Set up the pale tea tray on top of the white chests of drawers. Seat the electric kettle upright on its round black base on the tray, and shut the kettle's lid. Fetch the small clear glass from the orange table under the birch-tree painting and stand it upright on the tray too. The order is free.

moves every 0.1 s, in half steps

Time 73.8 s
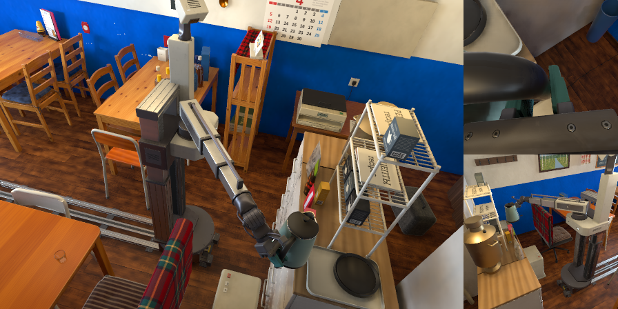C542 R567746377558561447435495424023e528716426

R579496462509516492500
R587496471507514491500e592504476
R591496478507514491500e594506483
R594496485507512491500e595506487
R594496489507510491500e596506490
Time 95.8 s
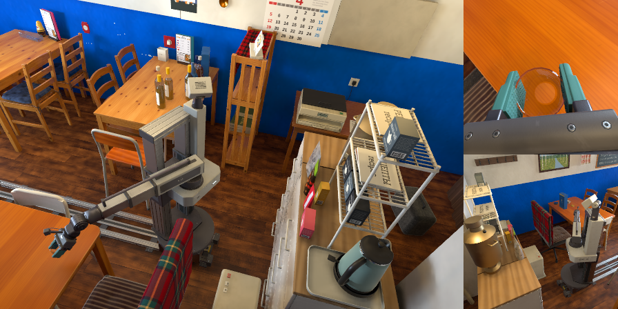C542 R312839430440563451436500577046e360808470

R500444500e500452500
R500444500e500452500
R500446500e500452500
R500442500e500452500
R500442500e502452501
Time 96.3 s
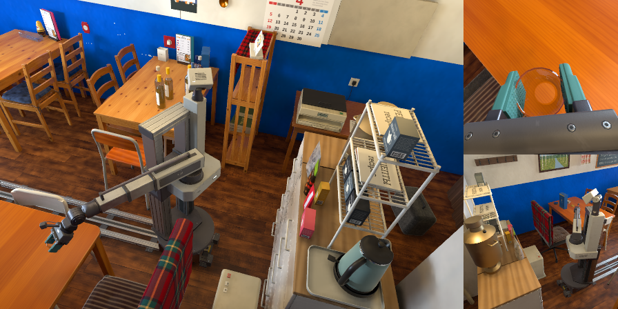C542 R311827430440563450436500577046e360796470

R500444500e502452501
R500444500e500452500
R500442500e500452500
R500446500e500452500
R500444500e500452500
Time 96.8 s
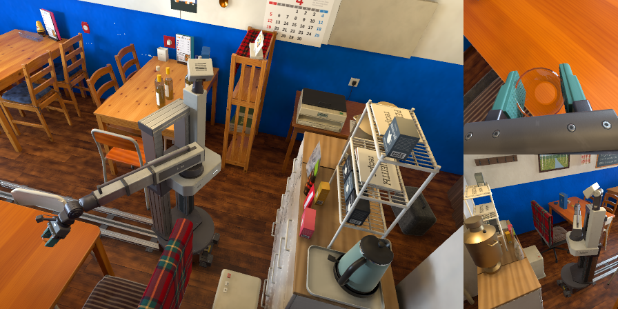C542 R312814430440563450436500577046e360784470

R500444500e500452500
R500442500e502452501
R500444500e502452501
R500442500e502452501
R500442500e502452501
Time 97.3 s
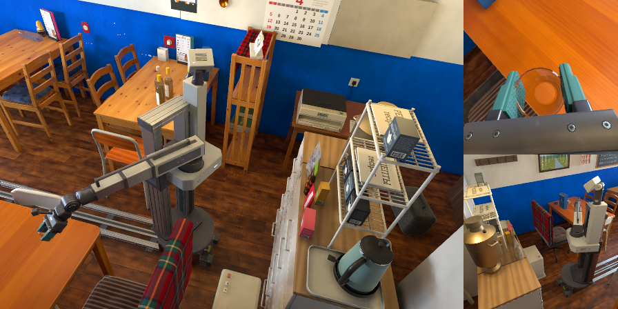C542 R311802430440563450436500577046e360771470

R500444500e500452500
R500444500e500452500
R500442500e502452501
R500444500e500452500
R500444500e500452500
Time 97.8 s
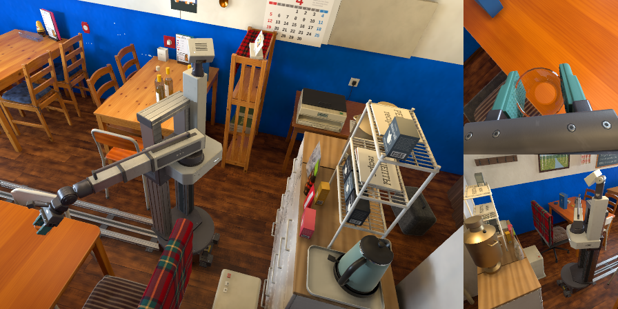C542 R311790430440563450436500577046e360759470

R500444500e500452500
R500442500e502452501
R500444500e502452501
R500444500e500452500
R500444500e500452500
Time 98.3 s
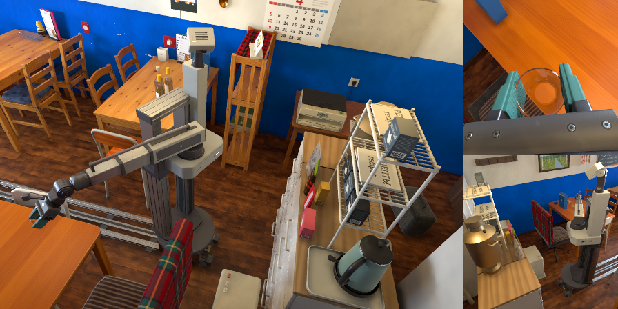C542 R311777430440563450436500577046e360746470

R500446500e500452500
R500450500e498452499
R500458500e497454497
R500466500e498464499
R500478500e500478500
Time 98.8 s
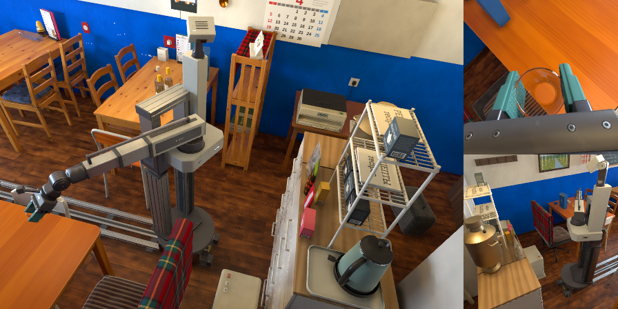C542 R311766430441564451436500577046e359734470

R500488500e500488500
hold
hold
hold
R521500498500496500500
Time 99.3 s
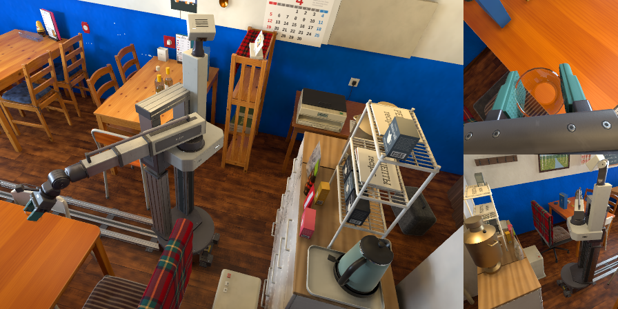C542 R311764430441564451436500577046e359733470

R547500495500494500500
R577498493500490500500
R594498489500486500500
R610500487500484500500
R614500487500484500500
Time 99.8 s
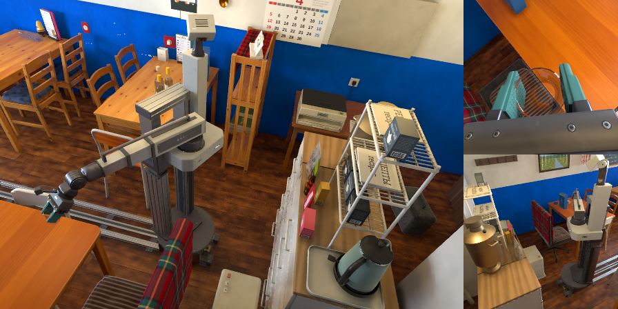C542 R333764428446564445428500570046e375733472

R618500488500484500500
R618500488500484500500
R620500486500484500500
R618500486501482498500
R618500486501482498500
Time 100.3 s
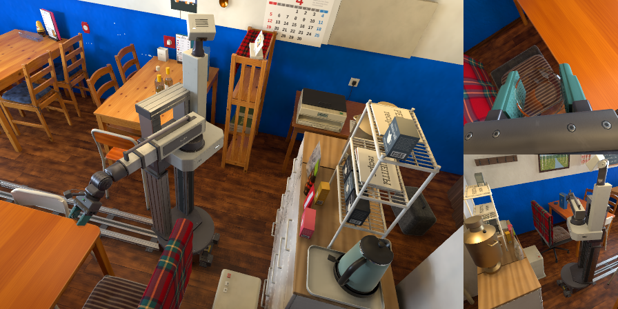C542 R363764425454564439420500559046e398733474

R618500486500482500500
R619502484500482500500
R617502483500480500500
R618502481498480499500
R618500479498480499500
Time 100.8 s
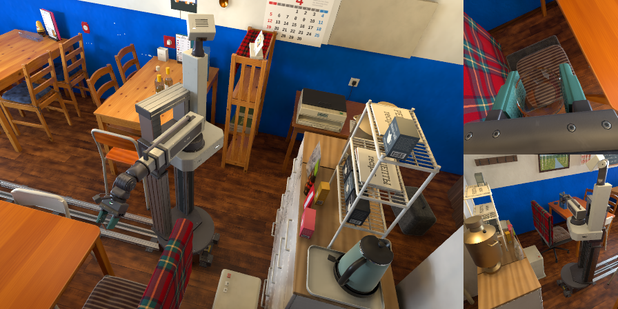C542 R393764421464564432411500546046e420733476

R619500478501478498500
R619500476501478498500
R617500475501478498500
R619500476500476500500
R621500476500474500500
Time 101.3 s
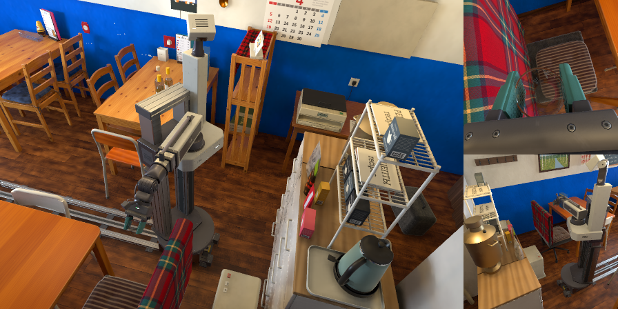C542 R422764416477564427404499529046e438733476

R621500476500474500500
R622500481501476498500
R619500484501476498500
R620500486501474498500
R620500488500474500500
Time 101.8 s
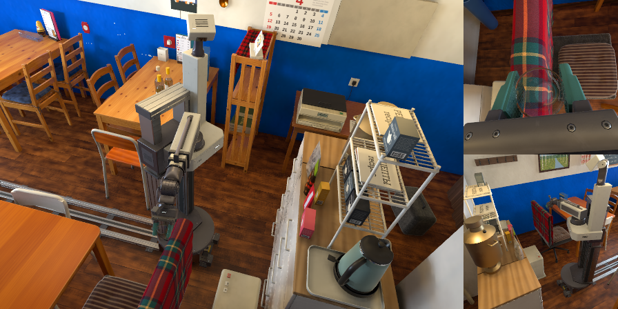C542 R452764412493565424400500509046e456733474

R621498491500476500500
R622498495501476498500
R623500498501474498500
R621500499501474498500
R623500498498474499500
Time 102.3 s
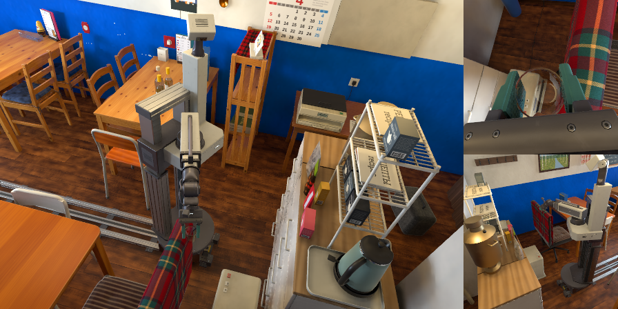C542 R482764412509565424401500488046e473733474

R623500498498474499500
R623500498501472498500
R622500495501472498500
R623500493501472498500
R623500493500470500500
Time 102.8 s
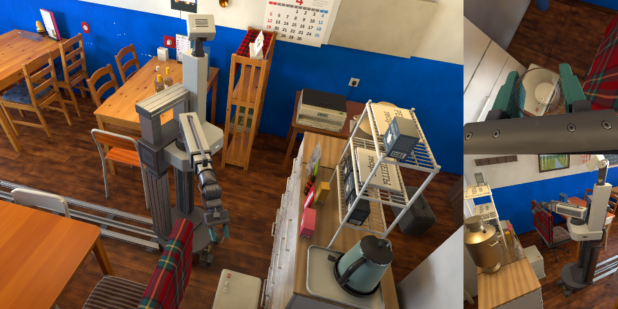C542 R512764411526564428406500466046e490733471

R623500493500470500500
R623498491500470500500
R622498489501468498500
R622498489501468498500
R621500491500468500500
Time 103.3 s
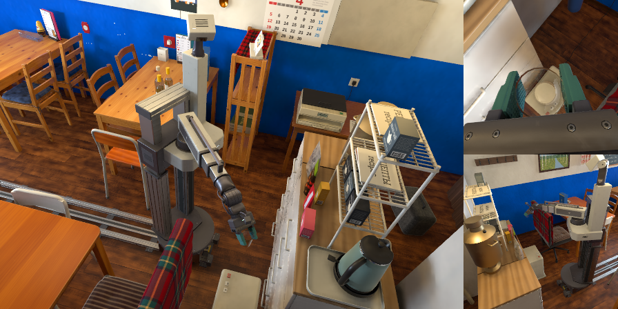C542 R542764410543564437417500444046e508733464

R624500489500468500500
R622500487500470500500
R619498482501472498500
R618498473501476498500
R617498462500480500500
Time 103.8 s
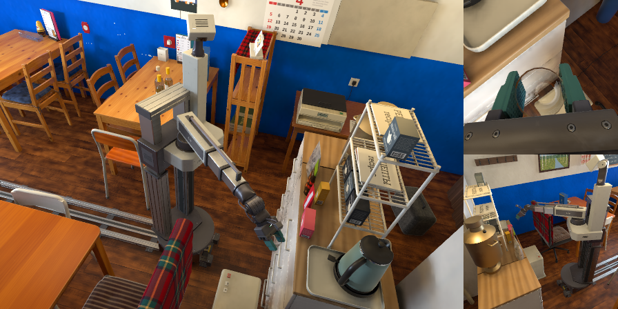C542 R569764407556564447431500427046e529733454

R609500452500484500500
R604500442500490500500
R598498432501494498500
R594498427
R587500429
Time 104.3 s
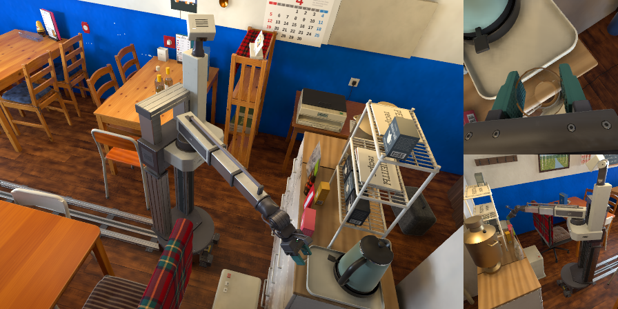C542 R597764391560564452437500422046e551733436

R582500432500500500500
R571500439
R561498445
R549498458
R538498469
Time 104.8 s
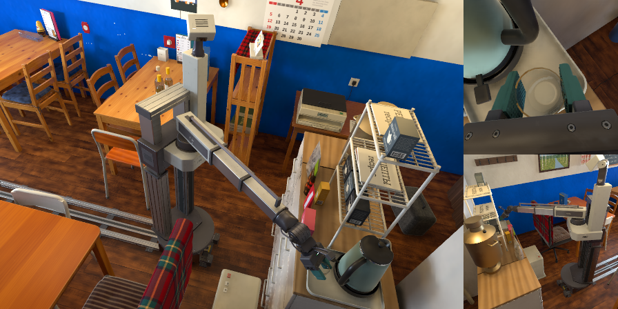C542 R612764379560564452437500422046e567733422

R521498483
hold
hold
hold
R500504500
R500518500e500518500
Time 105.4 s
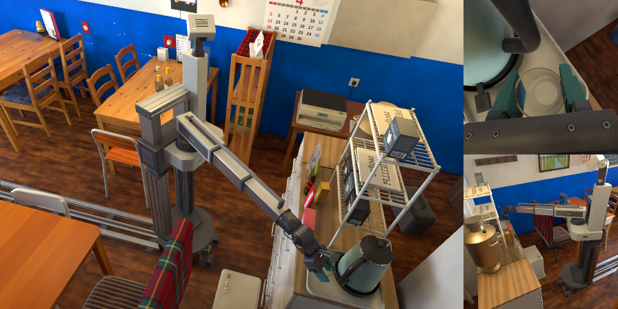C542 R615764377560564452437500422046e570733420

R500534500e500534500
R500546500e500544500
R500544500e500542500
R500530500e500530500
hold
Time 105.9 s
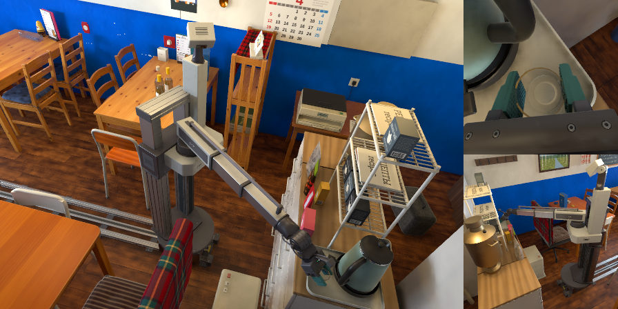C542 R615773377560564452437500422046e570742420

hold
R501502498500500500497
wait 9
R501502498500500500524
hold
hold
hold
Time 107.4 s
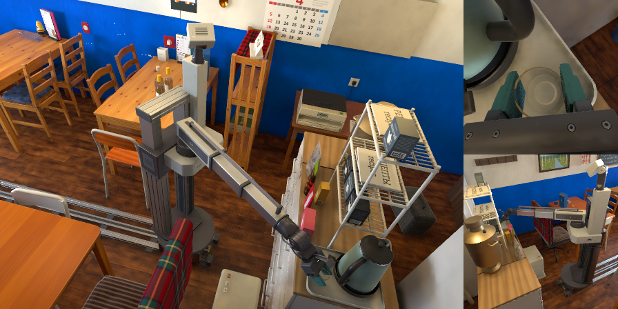C542 R614773377560564452437500422052e570742420

hold
hold
R499498502
hold
R496498505
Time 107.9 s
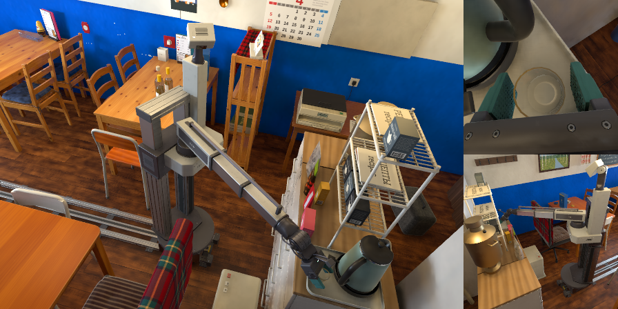C542 R614773377560564452437500422070e570742420

R484494514497500497500
R467486528494500492500
R451480540491500489500
R440478550491500489500
R432482556493500490500
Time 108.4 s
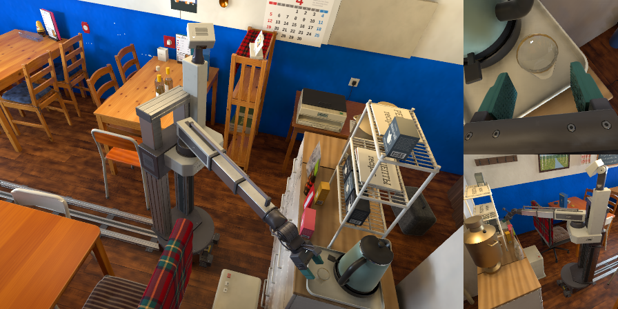C542 R604770385564556448437500422070e560742429

R424488562494500492500
R419492566
R416496568
R421498565
R432498556500500500500
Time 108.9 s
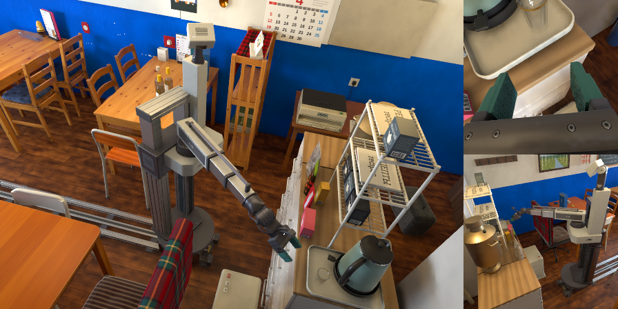C542 R584768401566553447437500422070e540742446

R449498542
R467500528500500500500
R484500512
hold
hold
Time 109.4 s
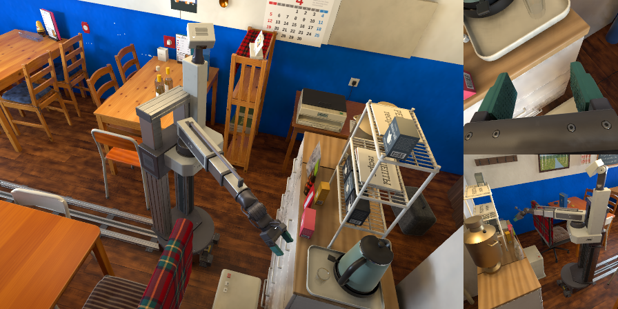C542 R578768406566553447437500422070e532742453

hold
hold
hold
hold
hold
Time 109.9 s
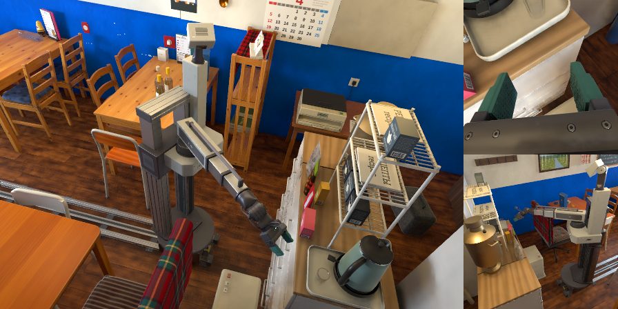C542 R578768406566553447437500422070e532742453

hold
hold
hold
hold
hold
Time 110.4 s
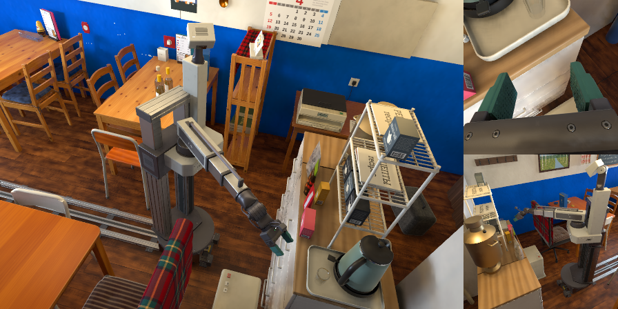C542 R578768406566553447437500422070e532742453

done
